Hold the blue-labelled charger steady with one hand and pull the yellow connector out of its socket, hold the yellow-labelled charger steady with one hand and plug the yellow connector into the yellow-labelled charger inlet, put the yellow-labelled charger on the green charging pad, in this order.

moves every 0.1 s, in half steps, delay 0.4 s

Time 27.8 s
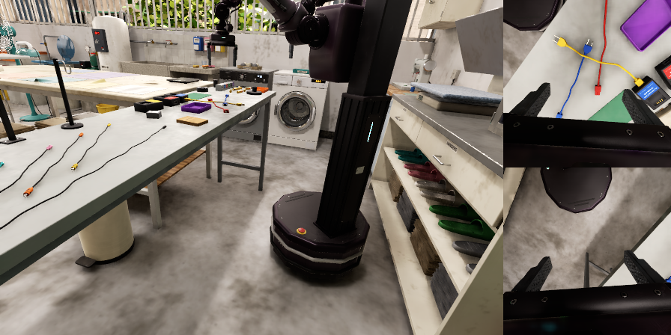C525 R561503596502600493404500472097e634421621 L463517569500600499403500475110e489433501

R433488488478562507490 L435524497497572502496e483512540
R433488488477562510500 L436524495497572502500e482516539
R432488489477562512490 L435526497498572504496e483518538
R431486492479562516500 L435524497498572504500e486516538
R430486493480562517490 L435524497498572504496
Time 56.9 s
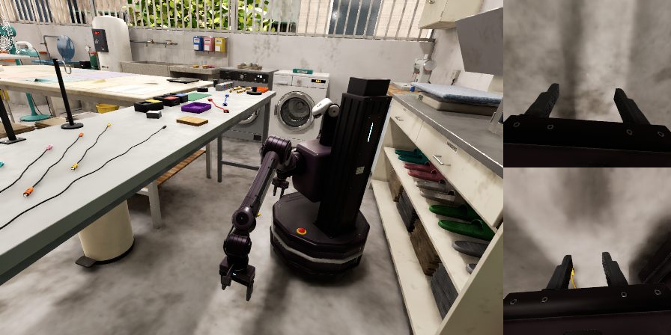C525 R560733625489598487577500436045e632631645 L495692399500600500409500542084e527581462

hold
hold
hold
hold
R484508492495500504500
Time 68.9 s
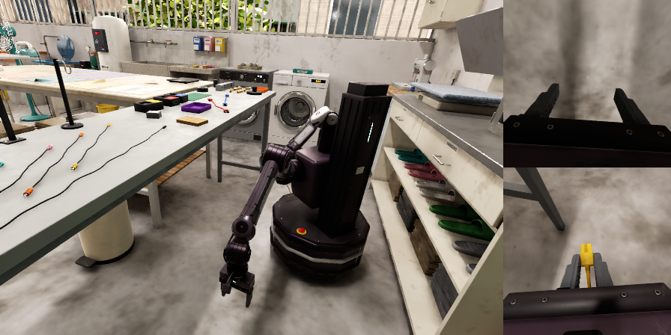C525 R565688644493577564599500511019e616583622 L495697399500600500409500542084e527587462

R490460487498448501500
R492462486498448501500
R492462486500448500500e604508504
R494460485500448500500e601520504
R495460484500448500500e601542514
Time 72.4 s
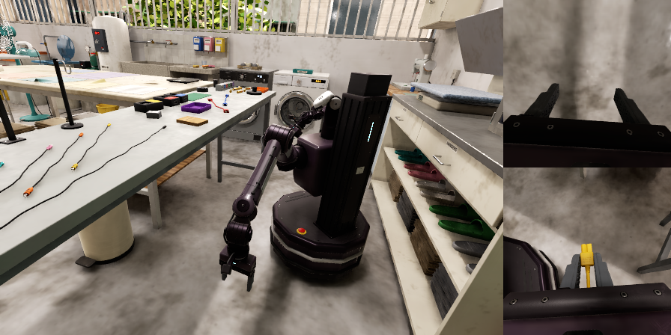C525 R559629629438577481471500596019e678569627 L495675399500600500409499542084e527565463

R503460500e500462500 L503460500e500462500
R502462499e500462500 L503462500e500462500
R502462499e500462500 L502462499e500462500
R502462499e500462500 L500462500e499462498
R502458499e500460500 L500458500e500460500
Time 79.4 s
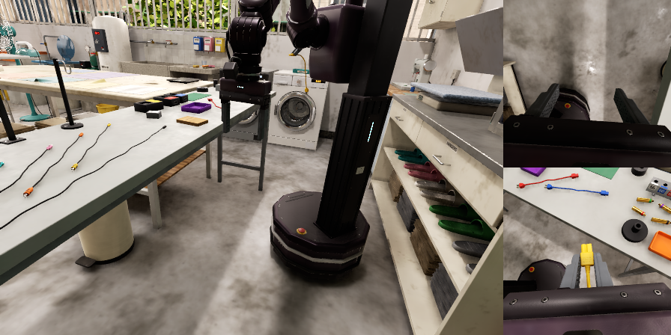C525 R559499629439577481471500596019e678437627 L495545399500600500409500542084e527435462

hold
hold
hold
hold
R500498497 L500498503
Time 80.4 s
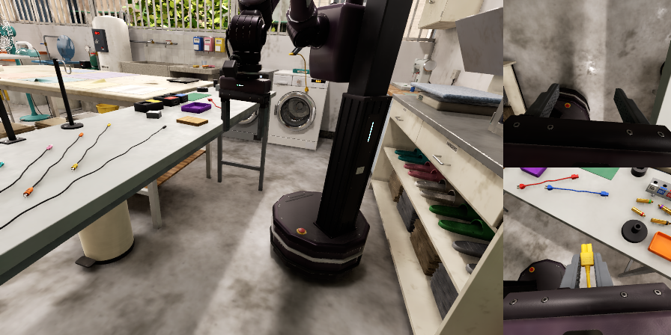C525 R558499628438577481471500596019e677436628 L494545400500600500409499542084e526434463

R457498467 L421490585
R460498467e454484502 L421490585
R462498466e454484499 L420490586
R459496466e453488501 L420492586
R458498464e450490500 L418492584500500500500
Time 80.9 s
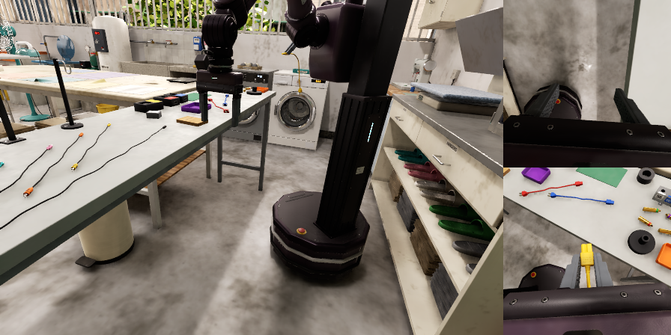C525 R546499619439577481471500596019e665433630 L474543420500600500409500542084e520429470

R459498466e449490499 L420492586
R459498466e450490497 L421492587498500501500
R460498467e449492496 L422494586
R460498467e450492493 L422494586498500501500
R459498466 L422494586497500502500
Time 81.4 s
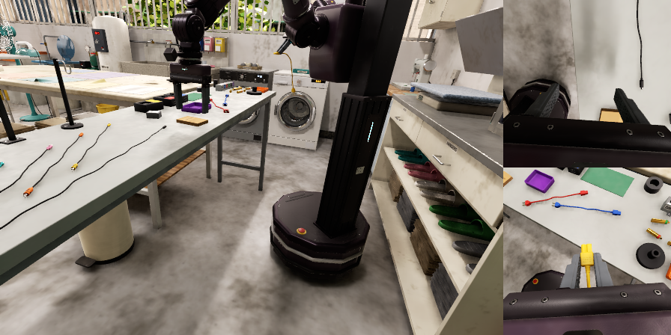C525 R533499610439577481471500596019e652430630 L451541444500600500409500542084e511428477

R459496466 L424496588497500502500
R459496466 L425498589497500502500
R459498466 L425498589495500504500
R460498467 L425498589494500505500
R463498468 L426498588494500505500
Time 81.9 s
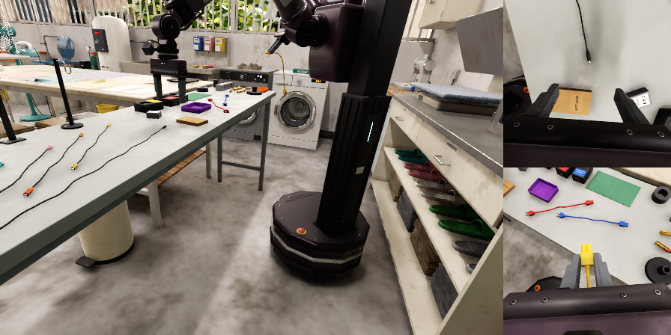C525 R521499601439577481471500596019e638428628 L428540468499600497409501542084e498432485

R468498471 L428498587495500504500
R475498476 L431498585495500504500
R488498487 L441498575495500504500
R499496496 L451498562495500504500
L467498545
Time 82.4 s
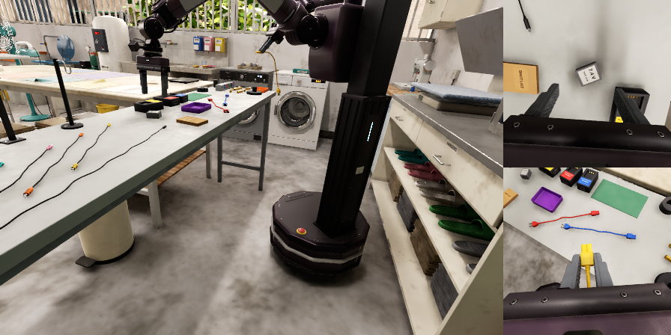C525 R510499592439577482471500596019e625428624 L407540493496600491409500542084e484441500

L479498531
L491498514
hold
hold
hold
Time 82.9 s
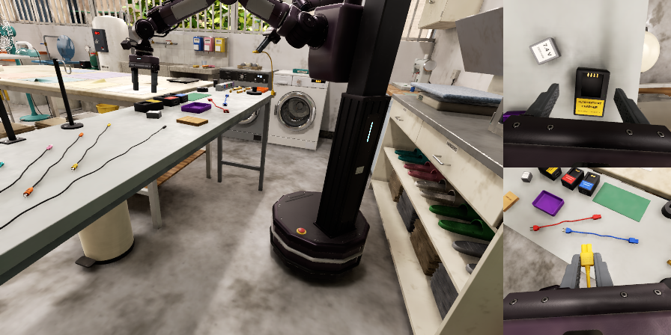C525 R508499591438577481471500596019e623428623 L394541509495599488409501542084e477450515

hold
L504496499498500501500
hold
R504498499
L504498499
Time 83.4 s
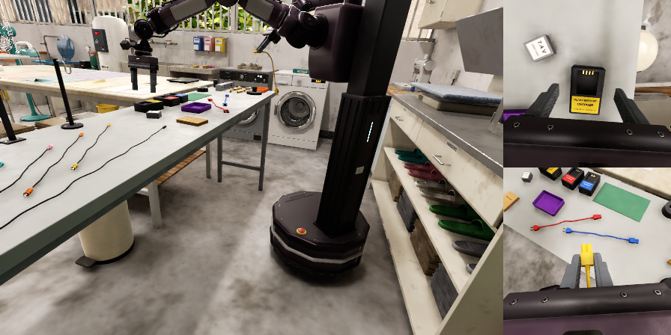C525 R508499591438577481471500596019e623428623 L393541509495599488409500542084e477450516

hold
hold
hold
hold
hold
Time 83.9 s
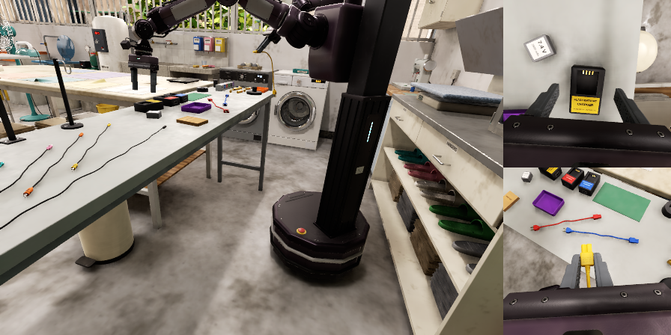C525 R508499591438577481471500596019e623428623 L393541509494599487409500542084e477450516

hold
hold
hold
hold
hold
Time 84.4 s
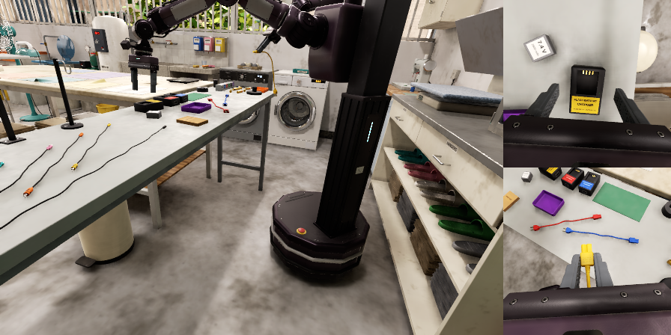C525 R508499591438577481471500596019e623428623 L393541509494599487409500542084e477450516

hold
hold
hold
hold
hold
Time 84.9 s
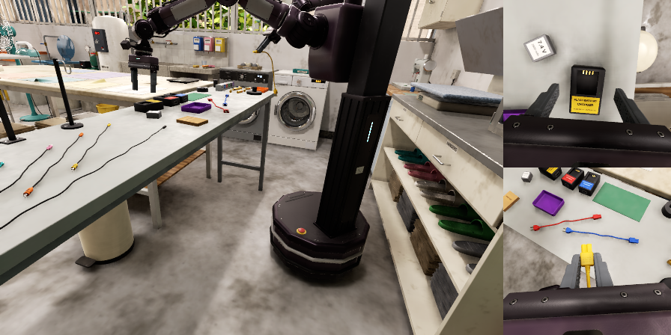C525 R508499591438577481471500596019e623428623 L393541509494599487409500542084e477450516

hold
hold
hold
L504518499500500500491
L503540500
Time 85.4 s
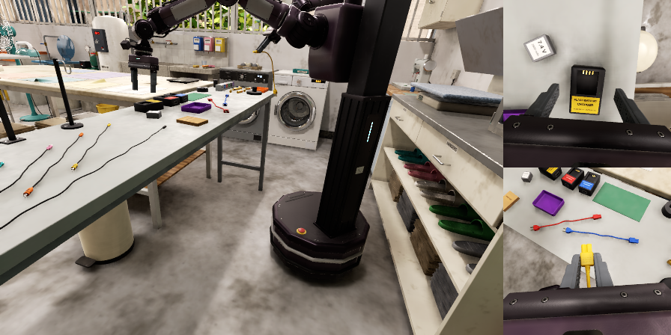C525 R508499591438577481471500596019e623428623 L393541509494599487409500542084e477450516

L502558499
L503562500501500502500
L504552499
L504534499
L506516498
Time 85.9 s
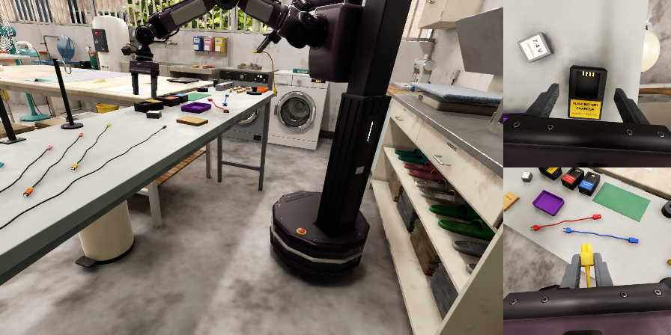C525 R508498591438577481471500596019e623428623 L393549510495599487409501542083e475454516

hold
hold
L504496499500500500475
hold
hold
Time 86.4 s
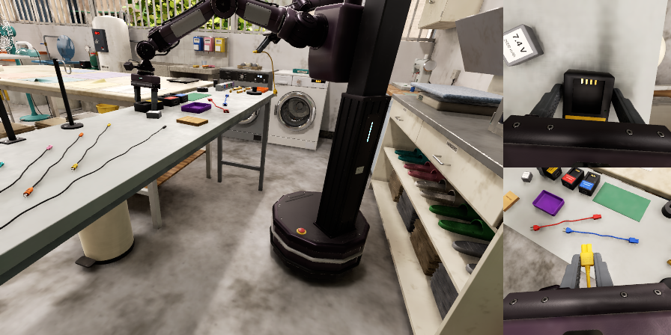C525 R508499591438577481471500596019e624428623 L393558510494599488409500542075e474459516

hold
hold
hold
hold
hold
hold
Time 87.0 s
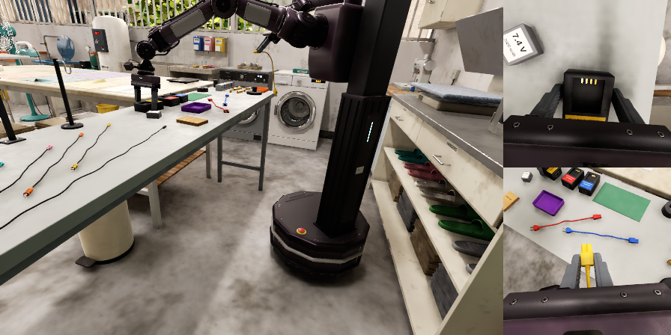C525 R508499591438577481471500596019e623428623 L393558510494599487409500542065e474459516

hold
hold
hold
L504494499
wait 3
L506472498
L508448501
L521424514500504500500
L538412527500510500500
L559420545500516500500e538418494
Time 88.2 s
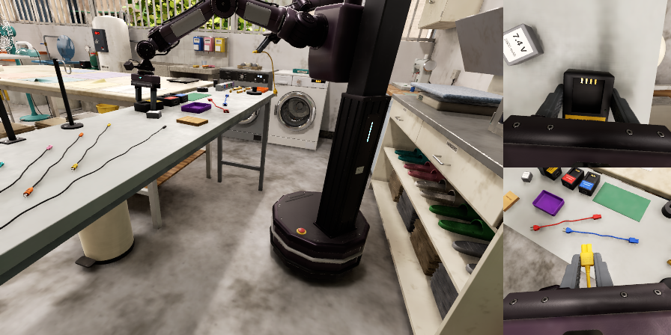C525 R508499591439577481471500596019e624428623 L393557510494599487409500542065e474458515

L579440558500520500500e542420493
L589454565499522498500
L590460570499522498500
L589464571502524499500e537458482
L591464571502524499500e527478467
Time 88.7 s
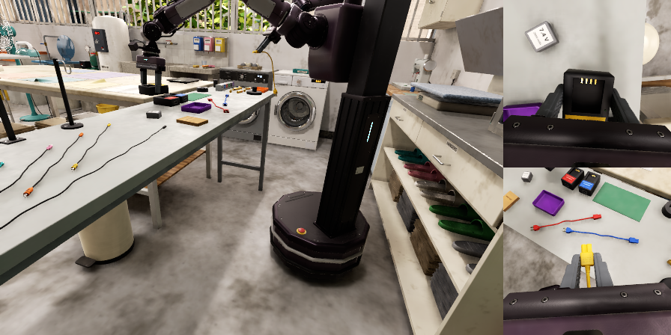C525 R508499591439577481471500596019e624428623 L403538517492599488413499550065e483437512

Re496498495 L591464571500524500500e517492462
L591464571499524498500e507500467
L591464571499524498500e504502479
L590464572500524500500e499506486
L590464572502524499500e500500497
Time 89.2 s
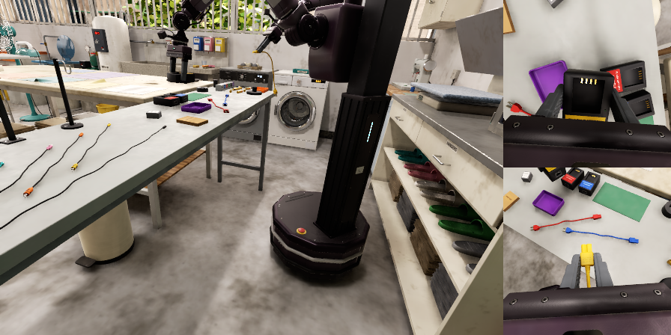C525 R508499591439577481471500596019e623427623 L427528537490599490426499568065e494426504

L590462572502524499500
L591464571500524497500
L591464571499524498500
L590466572500524500500e503488533
L586466568502522499500e497496532
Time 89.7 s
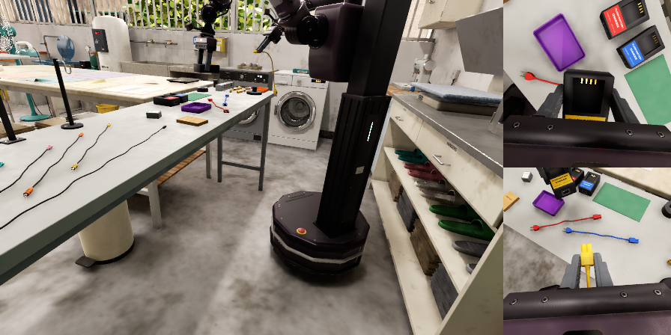C525 R508499591439577481471500596019e623427623 L451519556488599492444499583065e496425500

L576470558500518497500
R503498498 L563476547500516497500
L548482537502512499500
L531486524502508499500
L517492512
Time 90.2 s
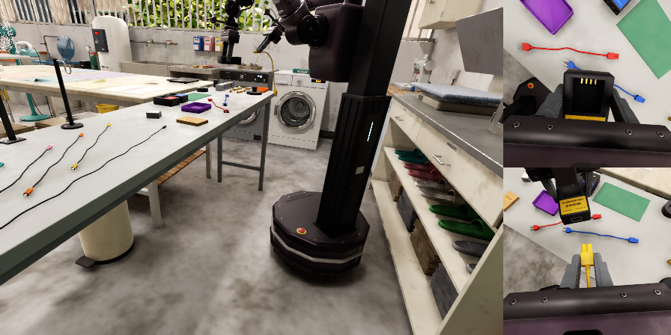C525 R508499591438577481471500596019e623427623 L474510575486599495463500593065e498421508

hold
hold
hold
hold
hold
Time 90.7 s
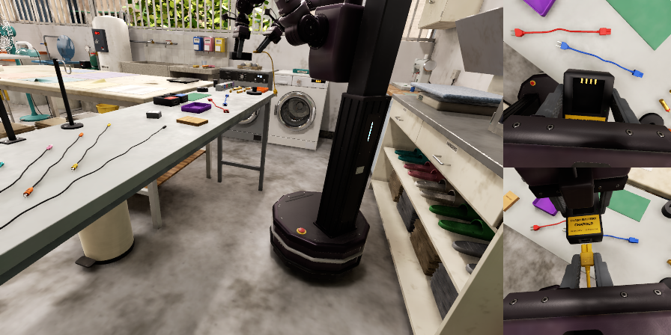C525 R508499591438577481471500596019e623427623 L482506583487599496471500596065e500419512

hold
hold
hold
R500510497498498507500
R498520497497496512500
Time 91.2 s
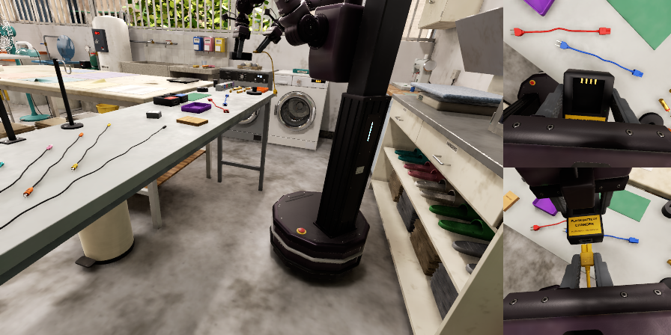C525 R508499591438577481471500596019e623427623 L482506583487599496470500596065e500419512

R496524498496494515500 L503498500
R495522496495494514500
R492514493497498510500
R491506494498500504500 L503498498
R494502495500498503500
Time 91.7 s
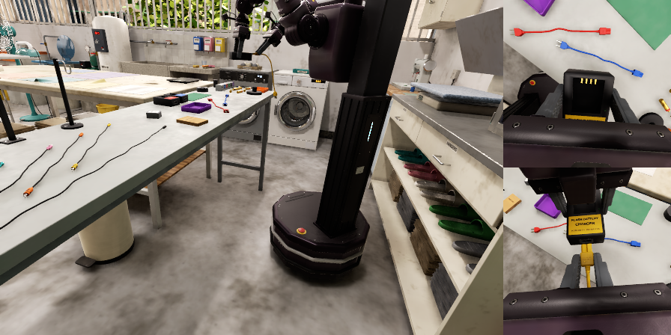C525 R507502590434572478468500595019e624431626 L482506583487599496470500596065e500419512

R495500496500498503500
R497496500
R500494503 L506498501
R500492503500502500500
R498490501500504497500
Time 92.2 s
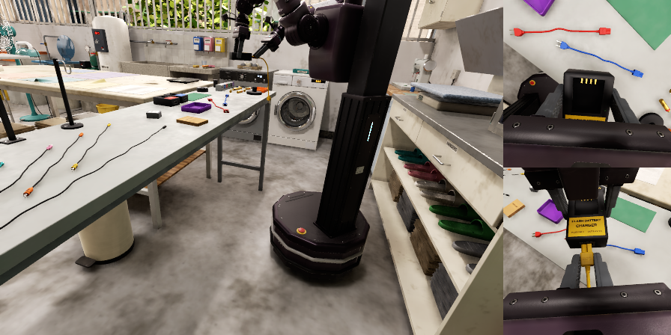C525 R504505589431568475466500594019e622434628 L482507583487599496470500596065e500419512

R497490500502506493500 L506498498
R495490496504508492500
R492494493504506495500
R492496493502504499500 L507500500
hold
